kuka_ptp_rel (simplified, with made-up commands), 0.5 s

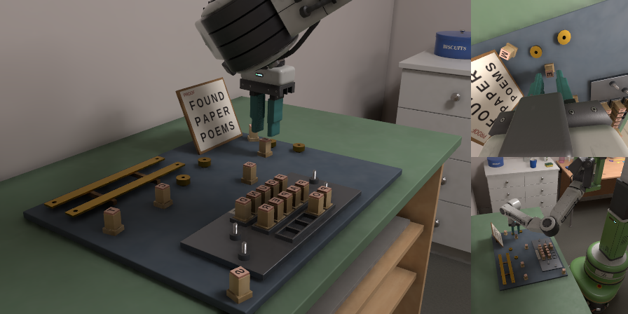R joints -33 59 93 97 -58 -91 38, 729 -168 73, 1 0 -100, -98 21 -1, 28. Torso joints 503. Base. Camera 335 718 385, 43 -83 -36, -89 -46 0

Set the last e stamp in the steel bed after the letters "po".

PTP_REL {A1 -0.15, A2 -1.31, A3 1.14, A4 -1.60, A5 1.44, A6 1.65, A7 0.90}
